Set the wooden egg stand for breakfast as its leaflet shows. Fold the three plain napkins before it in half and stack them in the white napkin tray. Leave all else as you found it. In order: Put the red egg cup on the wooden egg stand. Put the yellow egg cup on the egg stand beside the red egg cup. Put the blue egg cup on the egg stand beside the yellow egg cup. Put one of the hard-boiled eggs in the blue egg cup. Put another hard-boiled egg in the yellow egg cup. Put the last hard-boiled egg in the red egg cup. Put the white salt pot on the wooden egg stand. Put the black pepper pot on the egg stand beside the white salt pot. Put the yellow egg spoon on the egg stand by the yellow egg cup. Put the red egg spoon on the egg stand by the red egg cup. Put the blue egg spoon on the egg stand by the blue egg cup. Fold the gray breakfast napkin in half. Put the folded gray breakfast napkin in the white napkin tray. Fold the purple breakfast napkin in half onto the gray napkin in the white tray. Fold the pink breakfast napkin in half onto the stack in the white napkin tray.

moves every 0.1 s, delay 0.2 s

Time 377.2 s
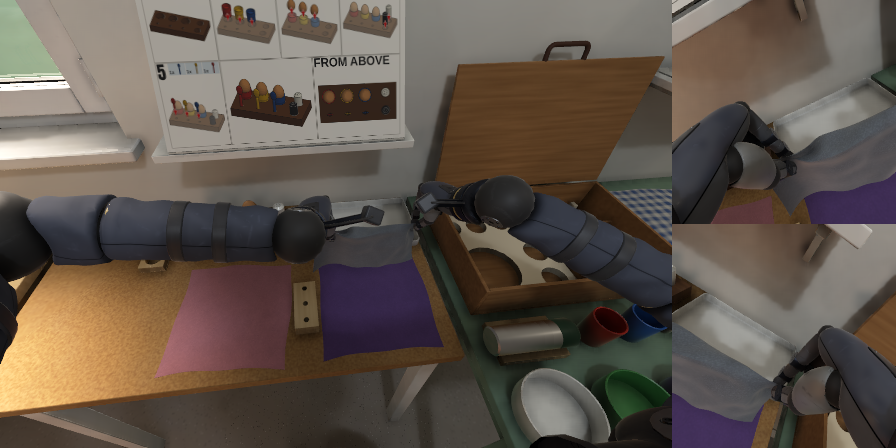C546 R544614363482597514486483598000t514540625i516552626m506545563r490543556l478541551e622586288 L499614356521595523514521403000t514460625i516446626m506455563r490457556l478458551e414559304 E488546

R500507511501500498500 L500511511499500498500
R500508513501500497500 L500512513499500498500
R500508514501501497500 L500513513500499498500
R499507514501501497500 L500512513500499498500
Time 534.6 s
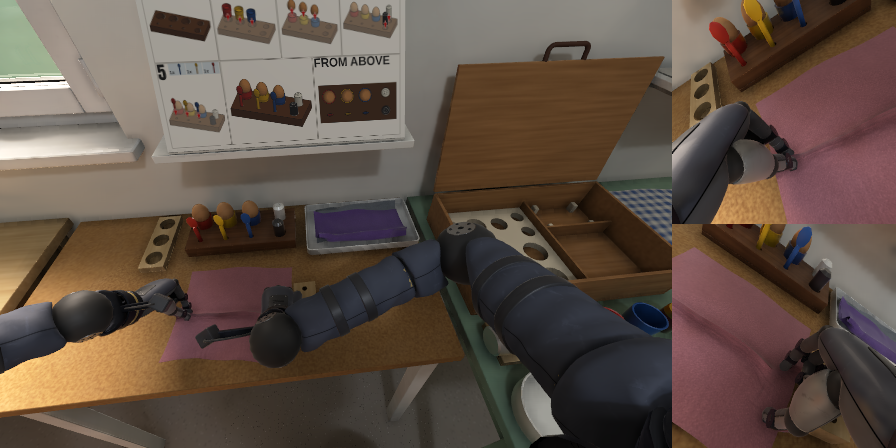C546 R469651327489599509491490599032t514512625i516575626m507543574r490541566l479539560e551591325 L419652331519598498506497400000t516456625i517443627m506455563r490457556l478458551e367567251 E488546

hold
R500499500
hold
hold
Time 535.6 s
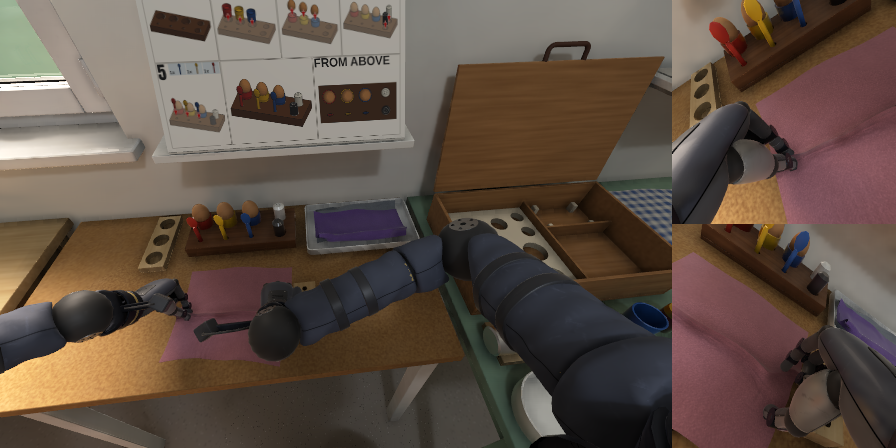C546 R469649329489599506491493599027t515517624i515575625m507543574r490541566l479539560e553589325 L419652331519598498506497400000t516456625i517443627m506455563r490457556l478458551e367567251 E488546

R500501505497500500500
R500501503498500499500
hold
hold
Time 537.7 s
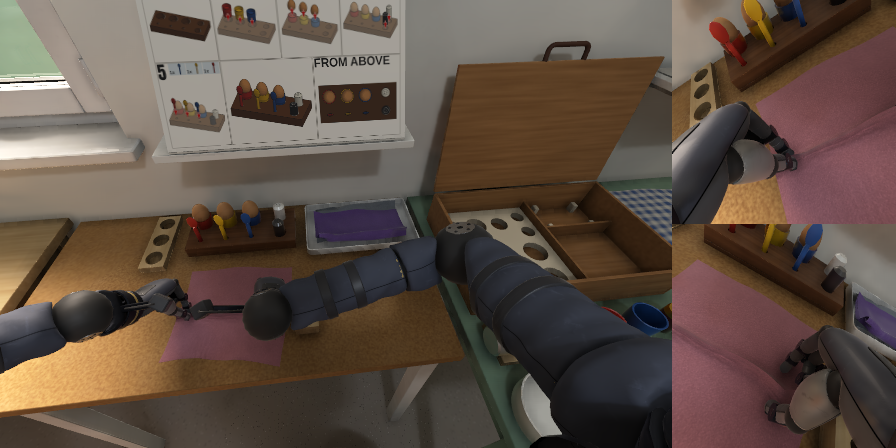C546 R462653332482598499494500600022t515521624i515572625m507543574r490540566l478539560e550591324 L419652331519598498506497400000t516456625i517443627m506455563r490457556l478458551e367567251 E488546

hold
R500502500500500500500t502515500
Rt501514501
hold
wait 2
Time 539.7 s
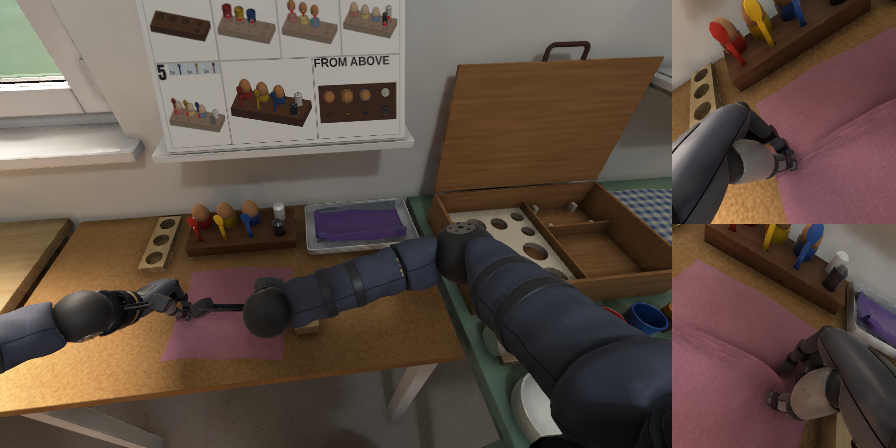C545 R462652332482598497494502600012t515531626i515572625m507543574r490540566l478539560e550591324 L419652331519598498506497400000t516456625i517443627m506455563r490457556l478458551e367567252 E488546

R500501502499500500500t501504499
R500500501t501505499
Rt501505499
hold
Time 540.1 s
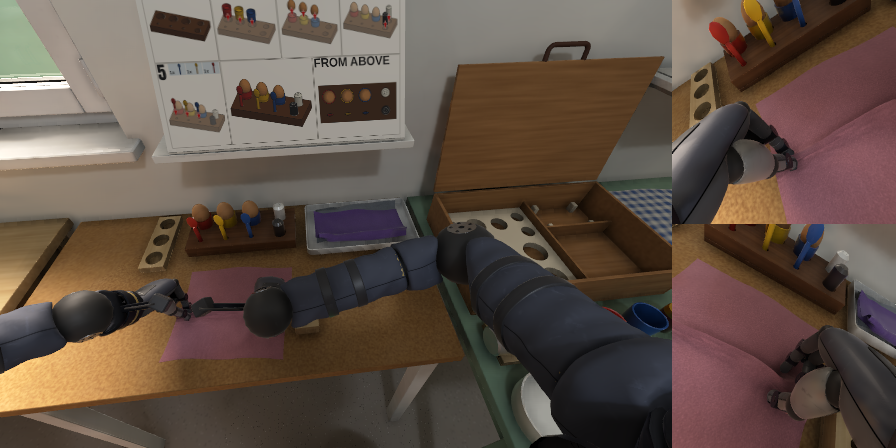C545 R462652332482598496494503600008t516535625i515572625m507543574r490540566l478539560e551591325 L419652331519598498506497400000t516456625i517443627m506455563r490457556l478458551e367567252 E488546

Rt500502500
hold
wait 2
R499499501
R498498501500501501500
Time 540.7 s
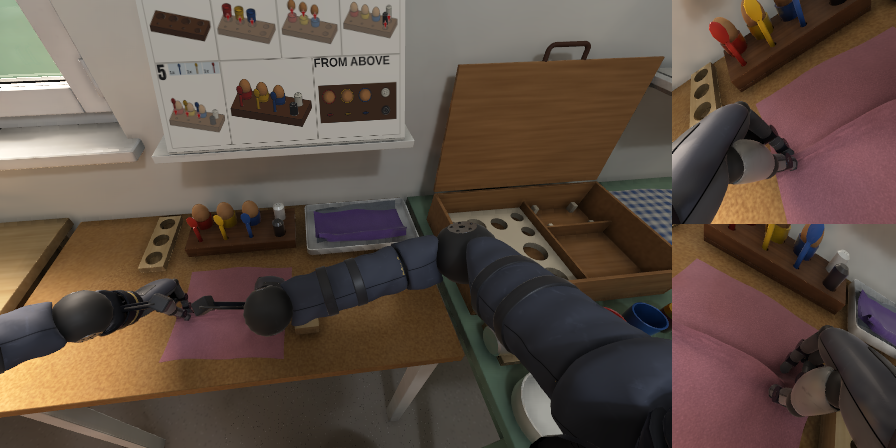C546 R462652332482598496494503600004t517539625i515572625m507543574r490540566l478539560e551591324 L419652331519598498506497400000t516456625i517443627m506455563r490457556l478458551e367567251 E488546

R498498501
R498500500499501502500e501504498
R497501501499501502500e501506497
Re500504498
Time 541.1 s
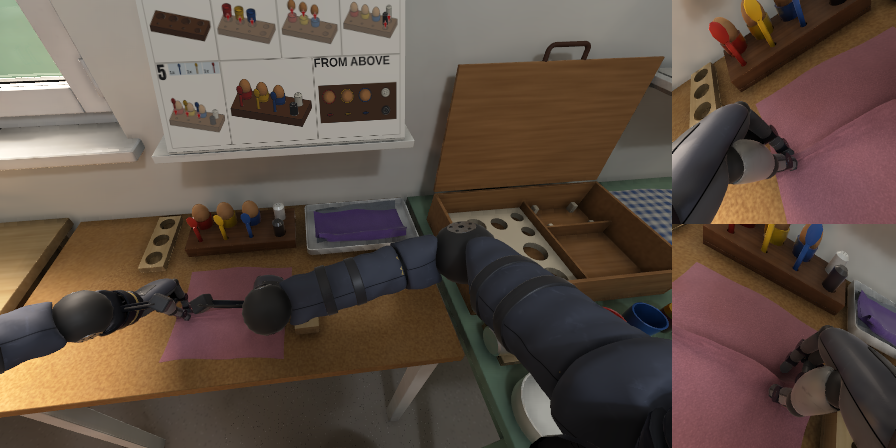C546 R461652332480598496495503600004t517539625i515572625m507543574r490540566l478539560e551592324 L419652331519598498506497400000t516456625i517443627m506455563r490457556l478458551e367567251 E488546

R499501500500500501500
hold
hold
hold
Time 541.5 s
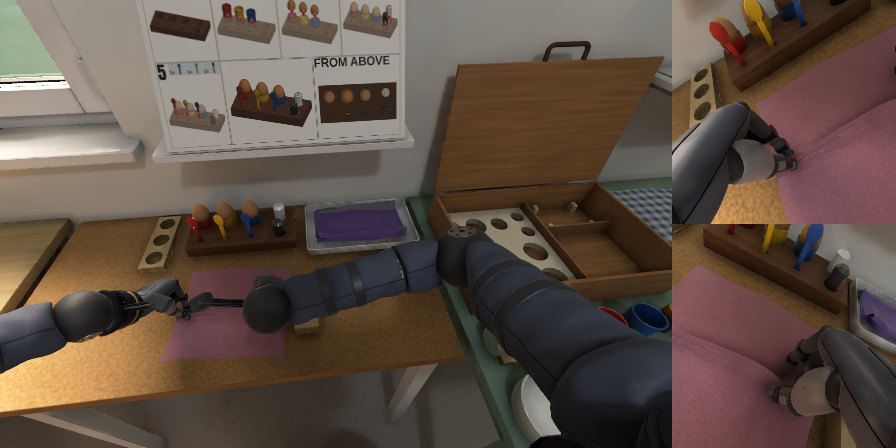C546 R460652332479598496496504600004t517539625i515572625m507543574r490540566l478539560e551593324 L419652331519598498506497400000t516456625i517443627m506455563r490457556l478458551e367567251 E488546

Rt498504500i500495500
hold
Rt499505500i500495500
Rt500505500i500495500
Ri500495500
Rt500503499i500495500
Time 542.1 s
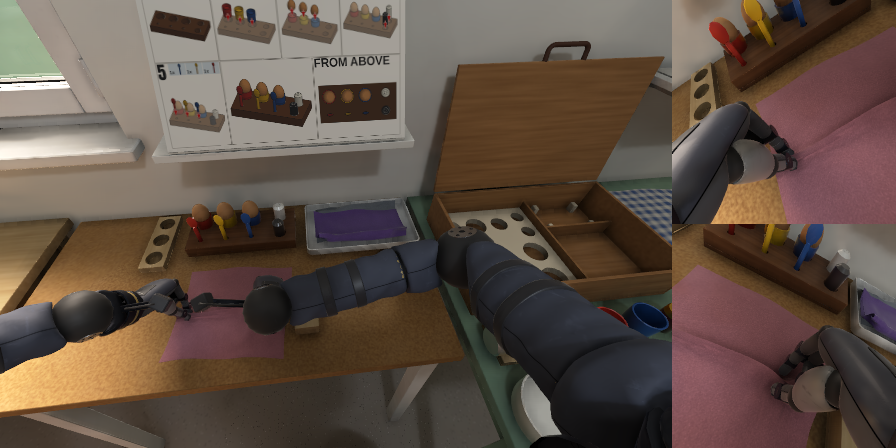C546 R460652332479598496496503600000t515543625i515567625m507543574r490540566l478539560e551593324 L419652331519598498506497400000t516456625i517443627m506455563r490457556l478458551e367567251 E488546

Ri501495500
Ri501494500
Ri501494500
Ri501493499
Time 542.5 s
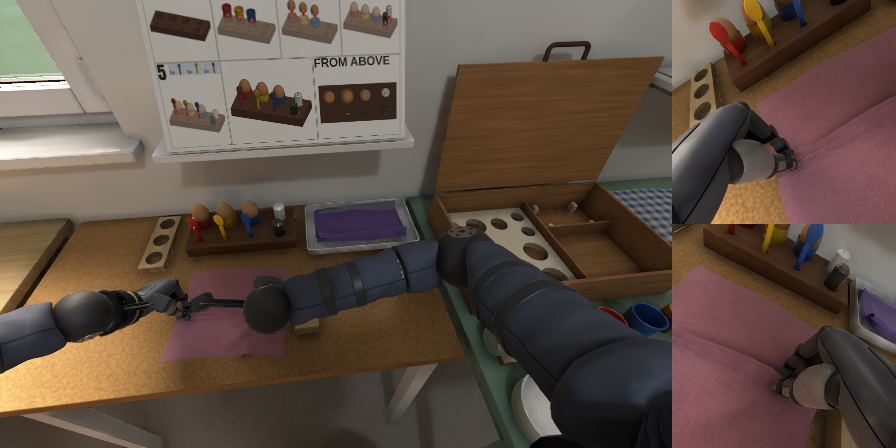C546 R460652332479598496496503600000t515546624i516562626m507543574r490540566l478539560e551593324 L419652331519598498506497400000t516456625i517443627m506455563r490457556l478458551e367567251 E488546

Ri501492499
Ri501492499
Rt500503499i500493498
Rt501513496i502485495m500500498r500500498l501500498
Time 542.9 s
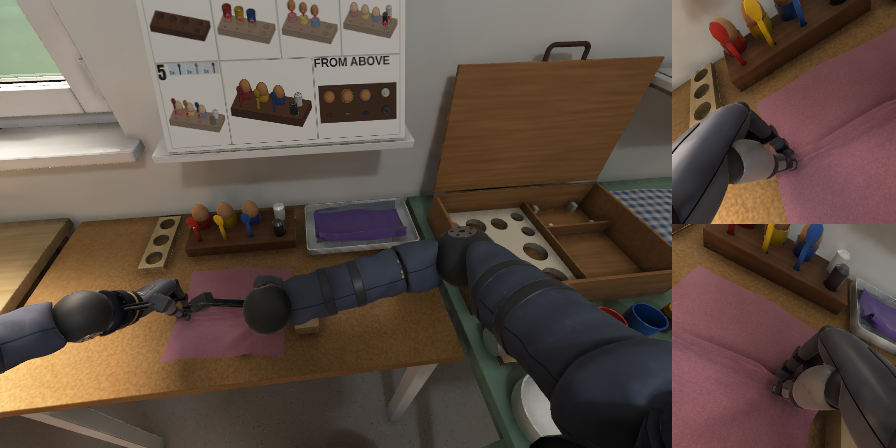C546 R460652332479598496496503600000t515544625i516559627m507543574r490540566l478539560e551593324 L419652331519598498506497400000t516456625i517443627m506455563r490457556l478458551e367567251 E488546

Rt502522492i504478491m500500497r500500497
Rt503523490i505476489m500500497l501500497
Rt503523490i505474489m500500497r500500497
Rt503524490m500500497r500500497l501500498
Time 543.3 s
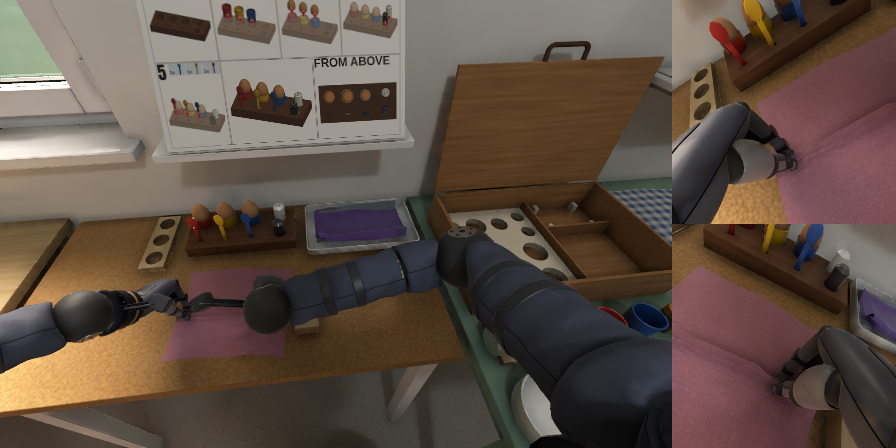C546 R460652332479598496496503600000t515545625i516558627m507543572r490540564l479540558e551593324 L419652331519598498506497400000t516456625i517443627m506455563r490457556l478458551e367567251 E488546

Rm500500497r500500497l500500498
Rm500500497r500500497l500500498
Rm500500497l500500498
Rm500500497r500501497l500501498
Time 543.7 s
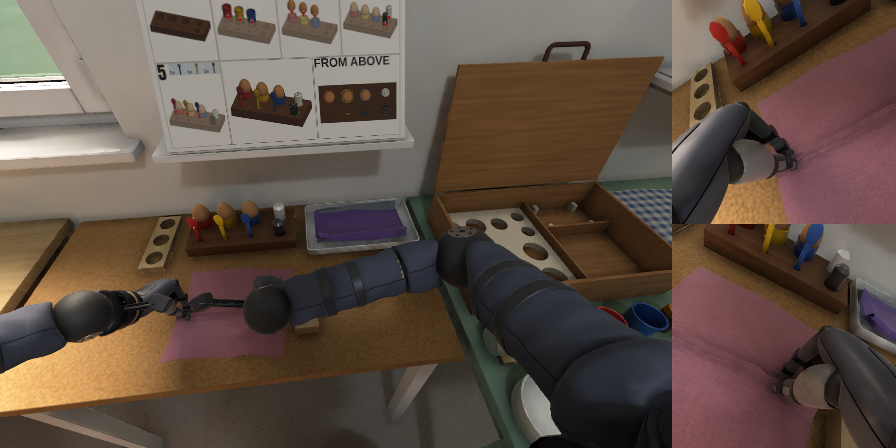C545 R460652332479598496496503600000t515546625i516558627m507544568r490540560l479540555e551593324 L419652331519598498506497400000t516456625i517443627m506455563r490457556l478458551e367567252 E488546

Rm500500497l500501498
Rm500500497l500501498
Rm500501498r499501499l500501498
Rm500501498
Rr500501499
Rr500501499
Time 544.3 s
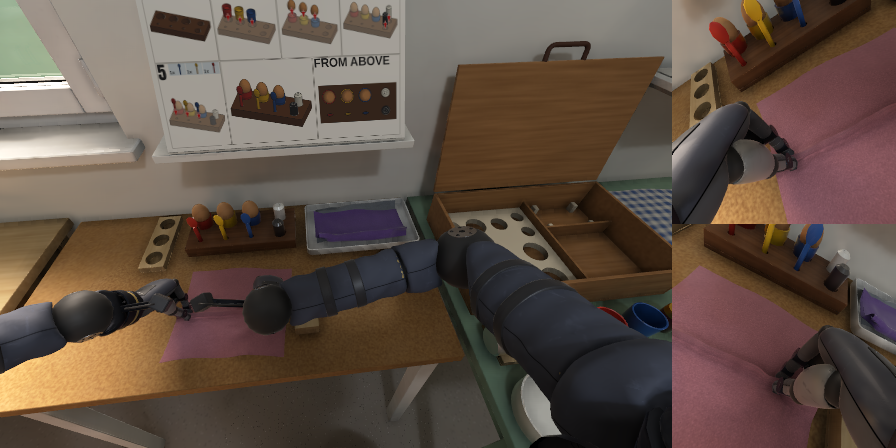C546 R460652332479598496496503600000t515546625i516558627m507545563r490542557l478541551e551593324 L419652331519598498506497400000t516456625i517443627m506455563r490457556l478458551e367567251 E488546

hold
Rr500501499
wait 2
R500500500 L500500500
R500499500 L500499500
R500497500i505473489 L500497500500500499500
R500495500 L500495500
R500493500 L500493500501501498500
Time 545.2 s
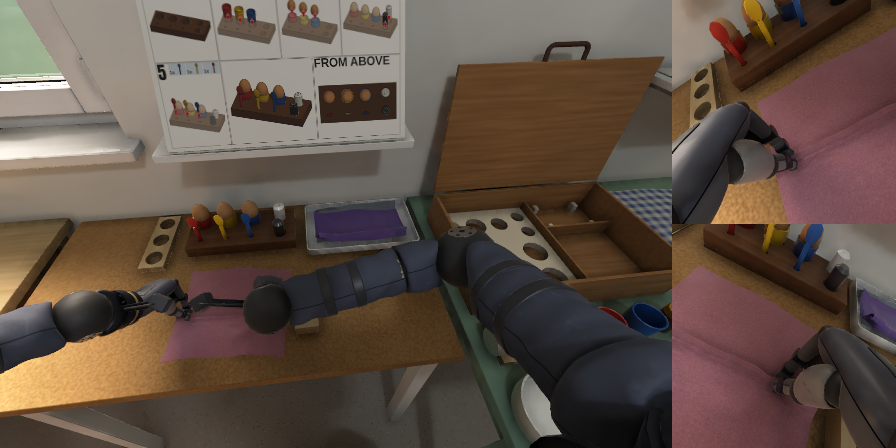C546 R461652332479598496496503600000t515546625i516559627m507545563r490543556l478541551e551593324 L419652331519598498506496400000t516456625i517443627m506455563r490457556l478458551e367566251 E488546

R500491500 L500492500501501497500
R499491500501500500500 L500491500501500497500
R499491500 L500491500501500498500
R499491500 L499491500500500498500
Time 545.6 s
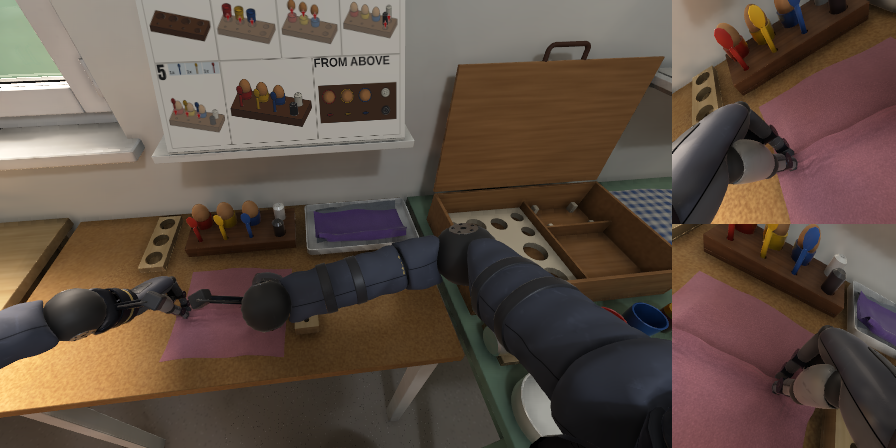C546 R460649332479598496496503600000t515545625i516558627m507545563r490543556l478541551e551591324 L419649331523597498505497400000t516456625i517443627m506455563r490457556l478458551e366565249 E488546

R500491500 L500491500500500497500
R500491500 L500491500501500497500
R500491500 L500492500501501498500
R500492499 L500493500500501498500e499493499
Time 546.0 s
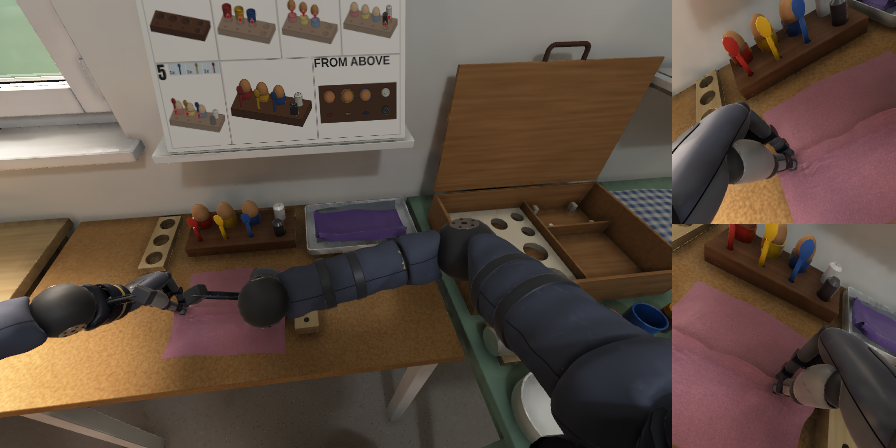C546 R460645332479598497496503600000t515545625i516558627m507545563r490543556l478541551e551589325 L419645331527596499505498400000t516456625i517443627m506455563r490457556l478458551e365563247 E488546

R500494500 L500495500
L501497500500500499500
R500499500 L500498499
hold
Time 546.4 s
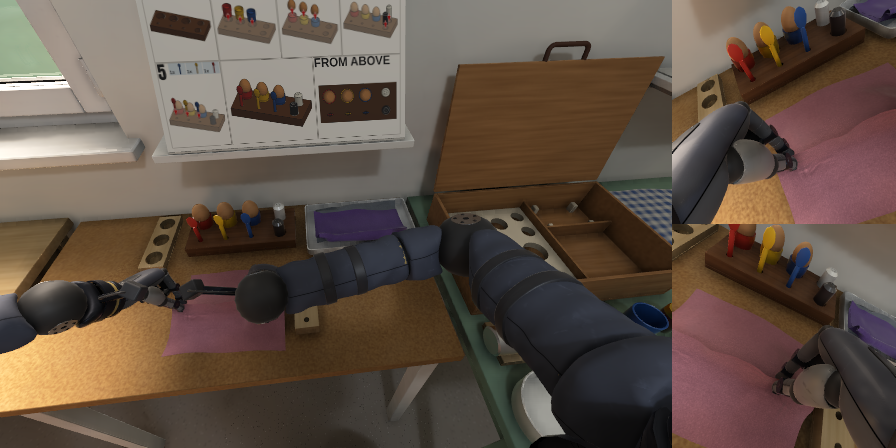C546 R460642332479598497496503600000t515545625i516558627m507545563r490543556l478541551e551588326 L419642331529596499504498400000t516456625i517443627m506455563r490457556l478458551e365561247 E488546

L500500500
R500499500
hold
hold
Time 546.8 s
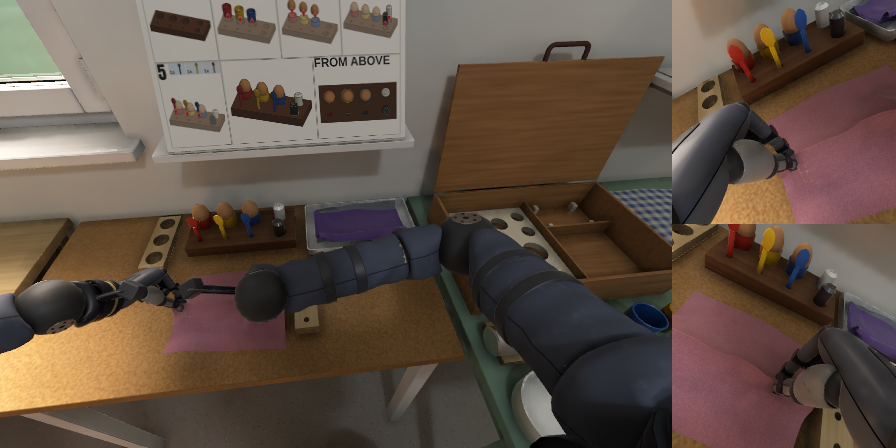C546 R460641332479598497496503600000t515545625i516558627m507545563r490543556l478541551e551588326 L419642331529596499504498400000t516456625i517443627m506455563r490457556l478458551e365561246 E488546

hold
hold
hold
hold
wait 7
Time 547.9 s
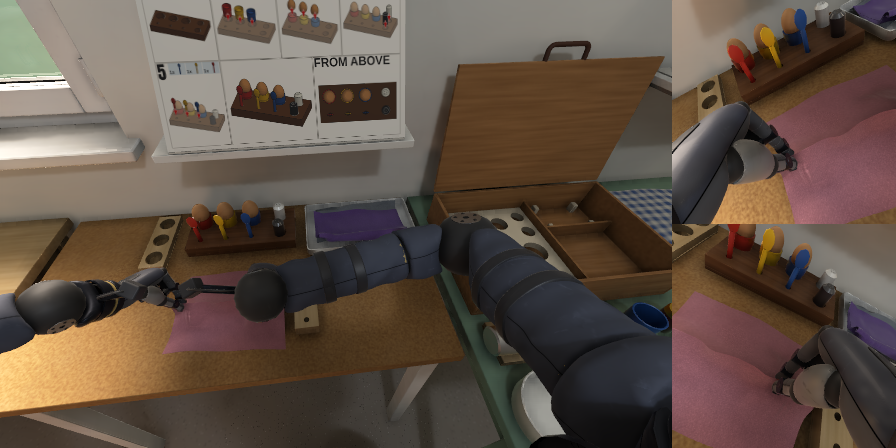C546 R460641332479598497496503600000t515545625i516558627m507545563r490543556l478541551e551588326 L419642331529596499504498400000t516456625i517443627m506455563r490457556l478458551e365561246 E488546

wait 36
L500499500
R500499500 L500498500
R500497500 L500497500
R500495500501501500500 L500495500501500500500
R500493500 L500493500
R500490500501500500500 L500490501501500499500
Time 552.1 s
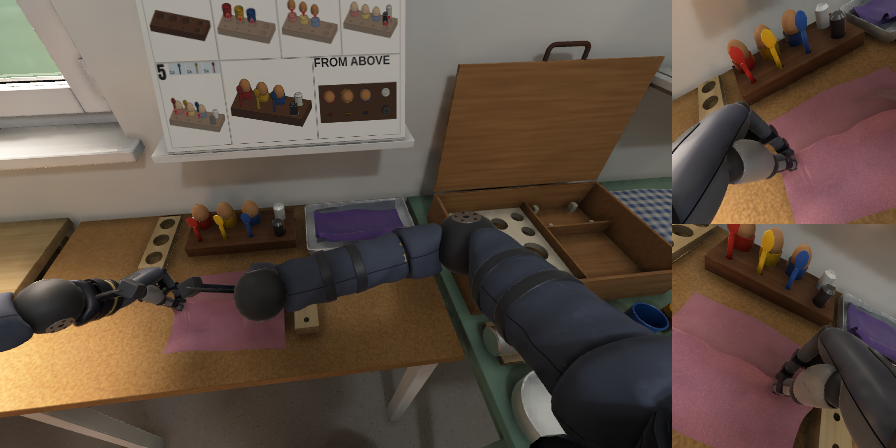C546 R460640332479598497496502600000t515545625i516558627m507545563r490543556l478541551e550587326 L419640331529596500504499400000t516456625i517443627m506455563r490457556l478458551e365561246 E488546

R500488501 L500488501
R500487501501500499500 L500487501501500500500
R500485501 L500485501501500500500
R500484501501499500500 L500484501501500499500
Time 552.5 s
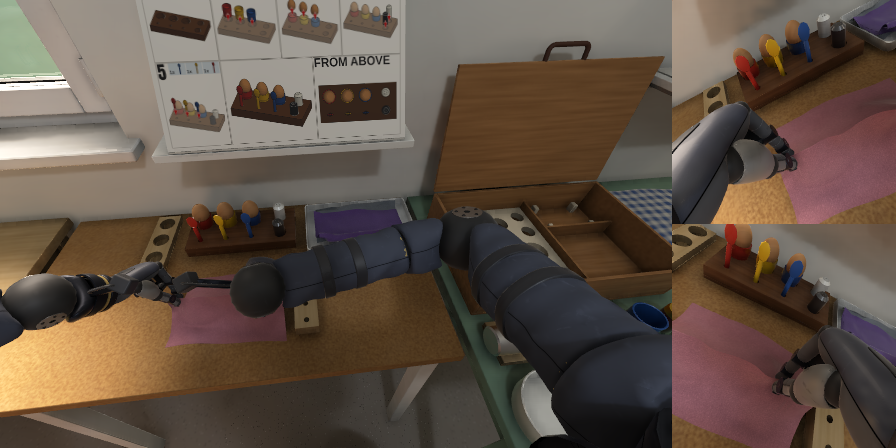C546 R460635333479598499497501600000t515545625i516558627m507545563r490543556l478541551e550585327 L419635331530595501504500400000t516456625i517443627m506455563r490457556l478458551e364559244 E488546

R501484502502499500500 L501485501501500499500
R501485502 L502485501502500500500
R502485502501500500500 L502485501
R503486502502500500500 L502485502501499500500
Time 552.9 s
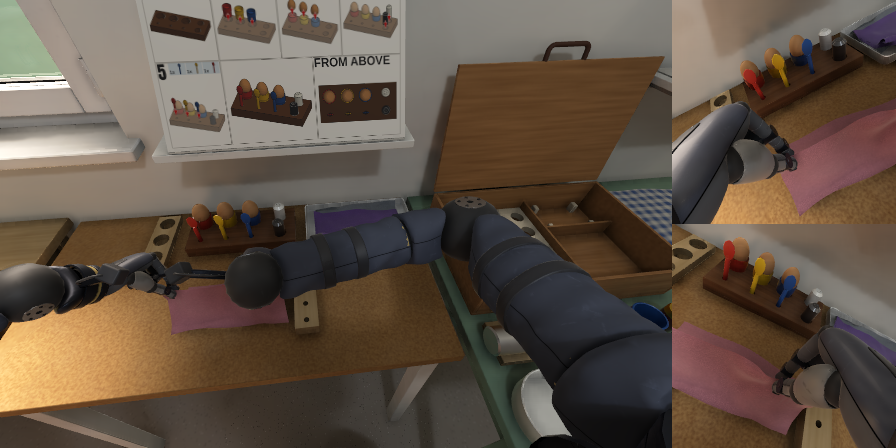C546 R460628334479598500496499600000t515545625i516558627m507545563r490543556l478541551e550581328 L420629332531595503504502400000t516456625i517443627m506455563r490457556l478458551e364558242 E488546

R503486502 L503485502502499500500
R503485503501500500500 L503486502
R503485503502499500500 L503486502501500500500
R503487503 L503487502501500500500
